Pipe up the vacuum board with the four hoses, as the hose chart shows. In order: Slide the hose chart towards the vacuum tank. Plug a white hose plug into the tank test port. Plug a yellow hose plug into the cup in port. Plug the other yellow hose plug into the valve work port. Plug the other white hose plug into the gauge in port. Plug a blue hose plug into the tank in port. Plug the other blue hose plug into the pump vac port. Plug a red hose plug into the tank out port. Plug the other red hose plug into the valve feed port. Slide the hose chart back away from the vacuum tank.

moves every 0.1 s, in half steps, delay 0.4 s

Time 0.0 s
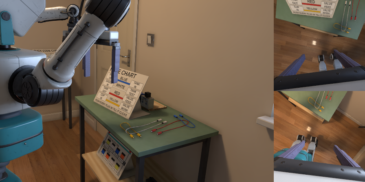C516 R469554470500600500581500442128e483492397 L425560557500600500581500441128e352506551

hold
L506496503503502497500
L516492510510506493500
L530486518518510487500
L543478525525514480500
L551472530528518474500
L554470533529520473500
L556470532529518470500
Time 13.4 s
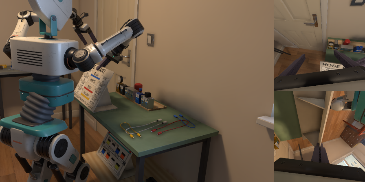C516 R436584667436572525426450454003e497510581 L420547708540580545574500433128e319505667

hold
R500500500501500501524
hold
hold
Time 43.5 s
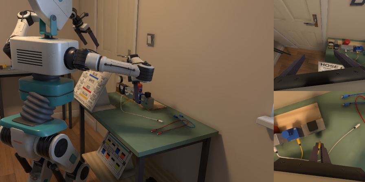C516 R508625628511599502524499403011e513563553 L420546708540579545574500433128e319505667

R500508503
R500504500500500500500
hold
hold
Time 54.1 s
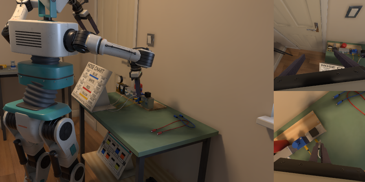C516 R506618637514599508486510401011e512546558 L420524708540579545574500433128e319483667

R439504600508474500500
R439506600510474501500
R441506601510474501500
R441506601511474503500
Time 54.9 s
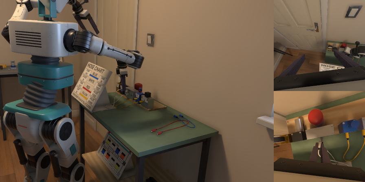C516 R480621682506597523526521406011e498553594 L420524708540579545574500433128e319483667

R452524581514480505500
R464526563513484504500
R481524537509492503500
R493518516504498501500
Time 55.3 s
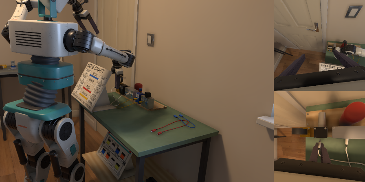C516 R466624703497595531542529414011e485555609 L420524708540579545575500433128e319483667

hold
hold
hold
hold
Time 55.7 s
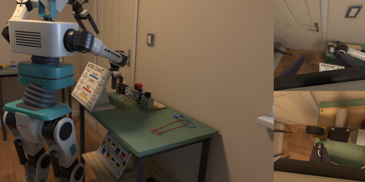C516 R461629713493593536548535420011e477556614 L420524708540579545574500433128e319483667

R503500500
R507500501499498501500
R513500504
R514500508500500500500
R517500511
R521500512
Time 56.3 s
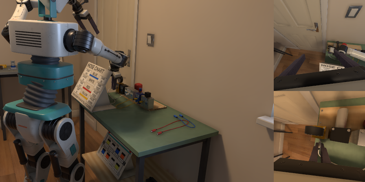C516 R462629713493593536548535420011e477556614 L420524708540579545574500433128e319483667

R524500512
R527502515
R526502514
hold
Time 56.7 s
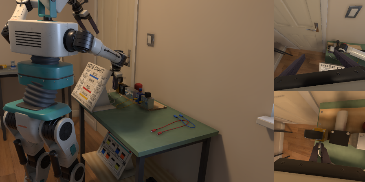C516 R463629714491593536549535420011e476556616 L420524708541579545574500433128e319483667

hold
R509502503
R501502499
R499500499
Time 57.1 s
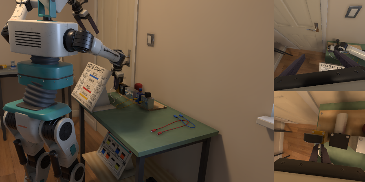C516 R465629714491593535549535420011e474555617 L420524708541579545574500433128e319483667

hold
hold
R499500499500500500516
hold
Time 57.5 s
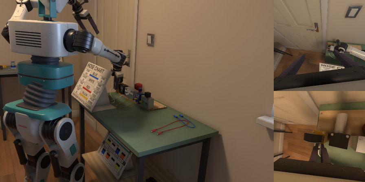C516 R465629714492593536549535420011e476555616 L420524708540580545574500433128e319483667

hold
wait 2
R501500499
R501490496499504499500
R504472490499508499500
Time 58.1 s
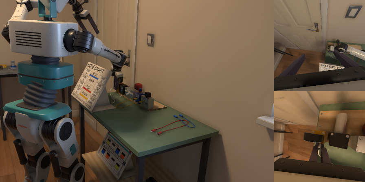C516 R465629714492593536549535420021e476556616 L420524708540579545574500433128e319483667

R514454472496522499500
R526442444493542499500
R537442427491558497500
R545448419490568499500
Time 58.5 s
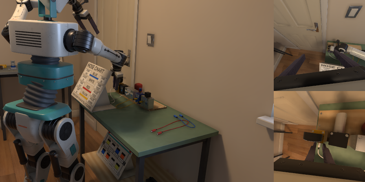C516 R465628714493593536547535419027e478555615 L420524708540579545574500433128e319483667

R548458416489572500500
R551464416490574502500e531496468
R554470416490576502500
R555476414490578502500
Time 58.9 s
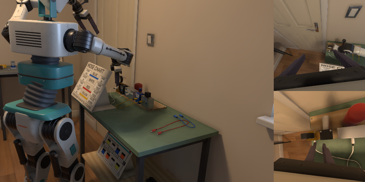C516 R471615701507595532517530406027e490550607 L420524708541579545574500433128e319483667

R555480417492578503500
R554482419493580504500
R555486420494580506500
R557490421494580506500e525492463
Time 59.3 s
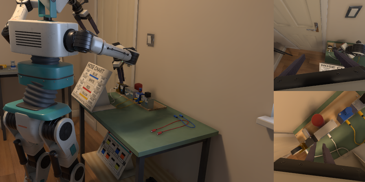C516 R481608685519596520470525408027e495550601 L420524708541579545574500433128e319483667

R557492424494580506500e526484461
R557494427497580506500e529472461 L500500500
R557498430497580506500e528478454
R557500433500582506500
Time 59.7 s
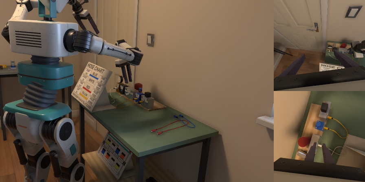C516 R495604665522598501418519446027e502548592 L420524708541579545574500433128e319483667

R557504436500582506500
R558506437500580506500
R559508440501580504500
R559512443503582503500
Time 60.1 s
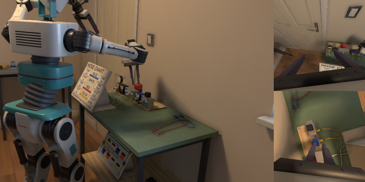C516 R506603651515598489401515496027e506544585 L420524708541579545574500433128e319483667

R560514444503582503500
R560516447503582503500
R560518450503582500500
R563522452503580500500
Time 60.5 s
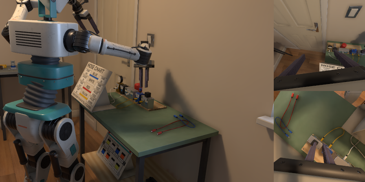C516 R520604635500599485422510561027e511545570 L420524708541579545574500433128e319483667

R564524454504580501500
R564528454504582499500
R564530457503582497500
R567530459504580499500
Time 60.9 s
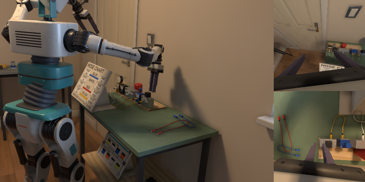C516 R534608624490599490473507596027e512544560 L420524708541579545574500433128e319483667

R569532461506580497500
R567536459503582494500
R562536465501576496500
R553532471503564497500
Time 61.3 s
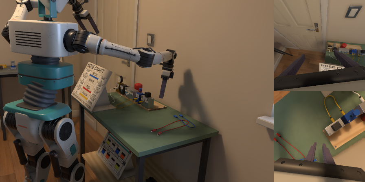C516 R548615614487599500535504594027e513544552 L420524708541579545574500433128e319483667

R539524480500546497500
R522512488500526497500
R510506496500510497500
hold
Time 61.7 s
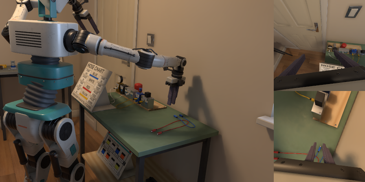C516 R561621607491599508578502563027e512545550 L420524708541579545574500433128e319483667

R500502500500500500500
hold
hold
R501508496500498500500
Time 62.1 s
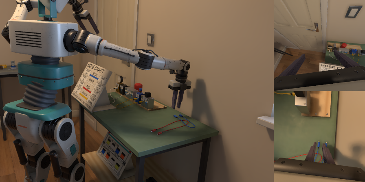C516 R567625603495599511590500543027e512546550 L420524708541579545574500433128e319483667

R504520490501496501500
R505536489501496501500
R505548489503496500500
R504548490503496500500
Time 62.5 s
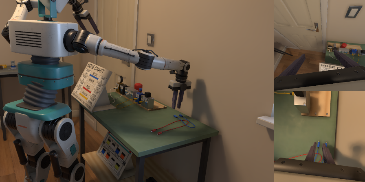C516 R566625603495599511590500543027e512546550 L420524708540579545574500433128e319483667

R501540493
R501524499
R500512500
R500504500
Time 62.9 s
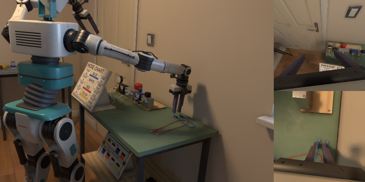C516 R567634601494599512589500546027e511550552 L420524708540579545574500433128e319483667

R501502499
hold
R500500500500500500473
hold
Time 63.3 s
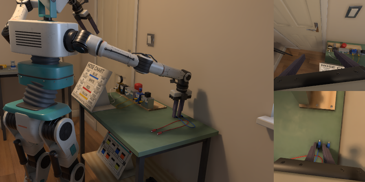C516 R568639600494599512589500546027e511552553 L420524708540579545574500433128e319483667

hold
hold
hold
hold
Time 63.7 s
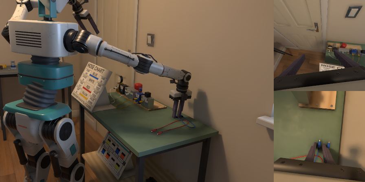C516 R568639600494599512589500546027e511552553 L420524708540579545574500433128e319483667

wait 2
R496482499500494500500
R490460496499484499500
R477440486499462499500
R462432479496440499500
R454432475496428499500
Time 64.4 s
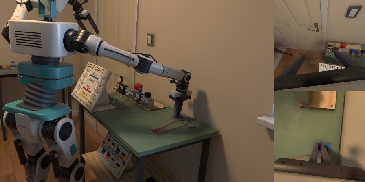C516 R568638600494599512588500547011e511551552 L420524708540579545574500433128e319483667

R452438475497424497500
R449444475499422496500
R447448477499422496500
R446450478499420499500
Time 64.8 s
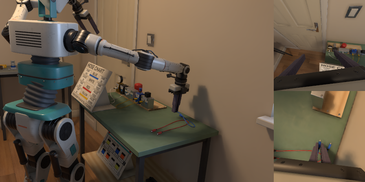C516 R563627598493599509573499569011e512545544 L420524708540579545574500433128e319483667

R445452480500420497500
R445454482503420497500
R443456481501420499500
R442456482503422500500
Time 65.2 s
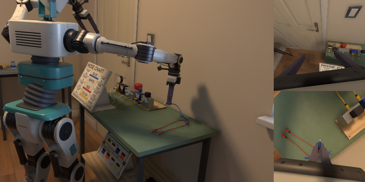C516 R550613592495600502515499599011e510532530 L420524708540579545574500433128e319483667

R440456487506422500500
R438458490506420500500
R435458490504422501500
R433460491503422503500
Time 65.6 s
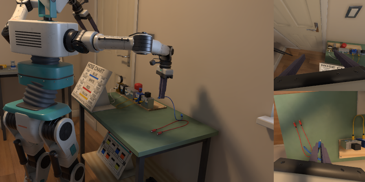C516 R538603587497600500455499589011e506520520 L420524708540579545574500433128e319483667

R433460494504422504500
R432462495504422504500
R431462497503422506500
R429462498503422506500e493504490
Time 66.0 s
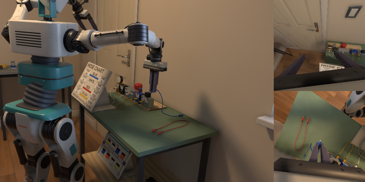C516 R524593585498600502412497548011e500511513 L420524708540580545574500433128e319483667

R428464502503422506500e500512497
R428466505500422506500e510518504
R428468511500422506500
R430470518500424506500
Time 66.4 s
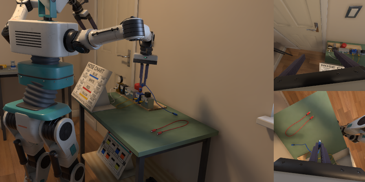C516 R509585584494600502401494490011e497509509 L420524708540579545574500433128e319483667

R434472525500422506500
R443480536502422507500
R453490546503422506500
R473506557501422501500
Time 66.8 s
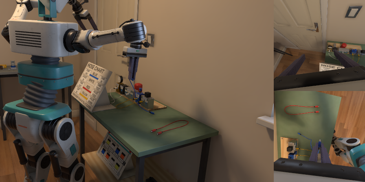C516 R495578585492600499420493441011e499512510 L420524708540579545574500433128e319483667

R497522567501422499500e530574613
R519540569501428496500e515540582
R536552566504434493500e505522558
R545560566507440490500e501524542
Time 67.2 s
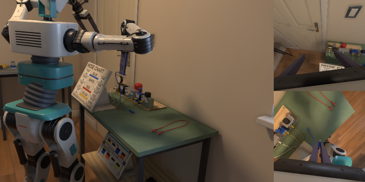C516 R481574594491599494475492404011e511531533 L420524708540579545574500433128e319483667

R548566569508446489500e498530537
R545568574508454489500e496532535
R539568577510460490500e495528537
R527566584510470493500
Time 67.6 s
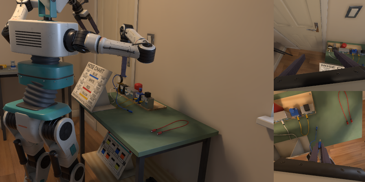C516 R485581607496600491522492403011e513537546 L420524708540579545574500433128e319483667

R515562590510478493500
R501556593508486494500
R490550596508494494500
R480546598508500497500
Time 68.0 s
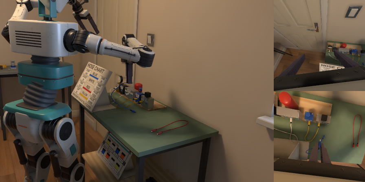C516 R495597625506600497558494419011e512546558 L420524708540579545574500433128e319483667

R473544597507506498500
R469542595507510498500
R466540595507512498500
R462540594506514500500
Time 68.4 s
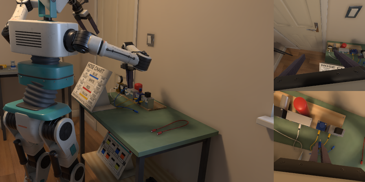C516 R494609646510600502565495424011e507554575 L420524708540579545574500433128e319483667

R460542590506516500500
R467546574506514500500
R477542555506512500500
R488532530
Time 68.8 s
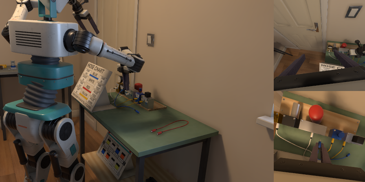C516 R487617664510599504561497421011e500557589 L420524708540579545574500433128e319483667

R496520513503504500500
R501510504
hold
hold
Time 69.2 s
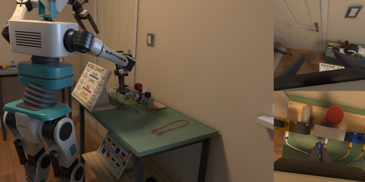C516 R479627681510599505553499415011e487560604 L420524708540579545574500433128e319483667

hold
hold
hold
hold
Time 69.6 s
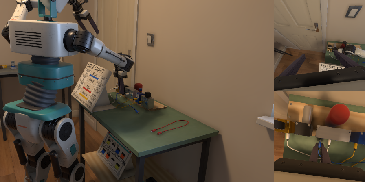C516 R479629682510599506552500415011e487560604 L420524708540579545574500433128e319483667

R504500501
R509500503500502500500
R513500507
R516500510
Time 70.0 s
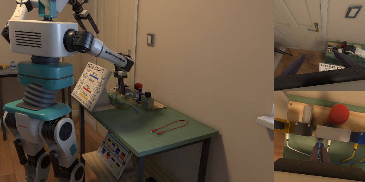C516 R479629682510599506552500415011e487560604 L420524708540579545574500433128e319483667

R516498510
R520500511
R523500514
R526502514
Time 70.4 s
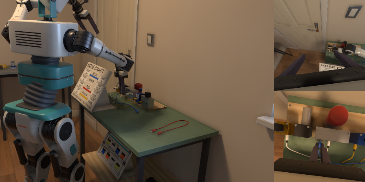C516 R481629683510599506551500414011e486560605 L420524708540579545574500433128e319483667

hold
hold
hold
R509502503
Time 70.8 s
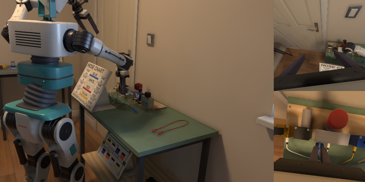C516 R482629684508600504552499414011e485559607 L420524707541579545574500433128e319483667

R500502497
R497500497
R497500497
hold
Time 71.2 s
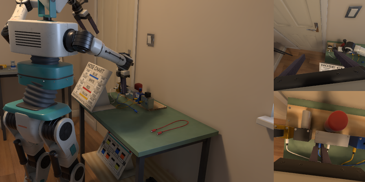C516 R483629684509600505552499414011e485559607 L420524708541579545574500433128e319483667

hold
R497500497499500501516
hold
hold
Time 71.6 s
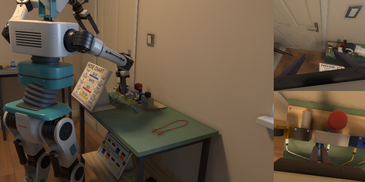C516 R483629684511599506551500414011e486559605 L420524708540580545574500433128e319483667

hold
hold
hold
R500498500
R501482496500502500500
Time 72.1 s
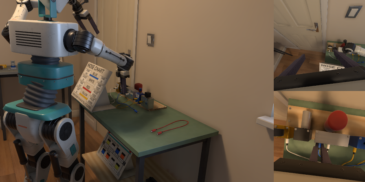C516 R483629684510599506552500414026e486559605 L420524708540579545574500433128e319483667

R503464489500508500500
R512456459500524500500e528502468
R523460428500540500500e543508444
R530476409500548500500
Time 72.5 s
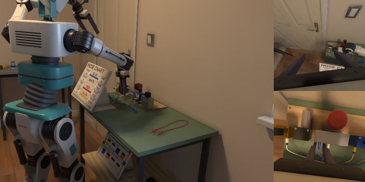C516 R483627684510599506551500414027e487559605 L420524708540579545574500433128e319483667

R535492403499552501500
R537502399499554501500
R537506399497554500500
R537508399497552500500
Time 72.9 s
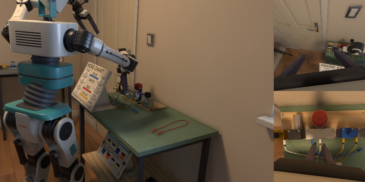C516 R487619670512599504527501404027e495559594 L420524708541579545574500433128e319483667

R537510402499550501500
R537512402499550501500
R537512402499550501500
R537514402497550500500
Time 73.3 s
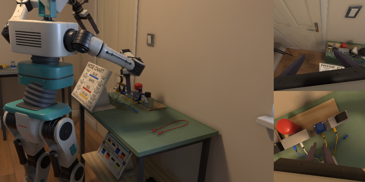C516 R495620648512599499487501401027e504561576 L420524708541579545574500433128e319483667

R537514405497550500500
R531512416500542500500
R523510433500534500500
R515508459499522501500
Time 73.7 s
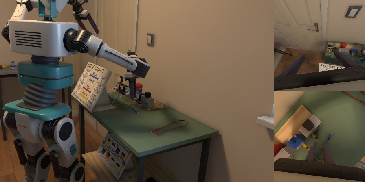C516 R503622627510599494451500413027e508557556 L420524708541579545574500433128e319483667

R508504480499512501500
R504502490
hold
hold
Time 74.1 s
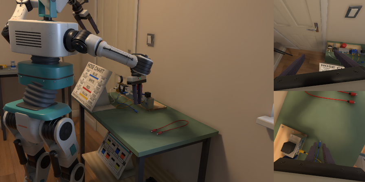C516 R509625612509599492430500429027e510551543 L420524708541579545574500433128e319483667

hold
R499504504503500503500
R494508506507500507500
R490516510511500511500
R487524513516500515500
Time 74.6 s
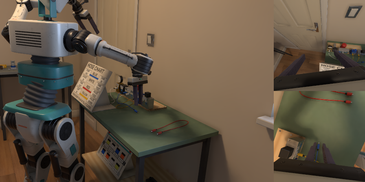C516 R509625611508599491428500430027e510550542 L420524708540579545574500433128e319483667

R487532513517500517500
R487540513516500515500
R492540509511500511500
R494536506507500507500
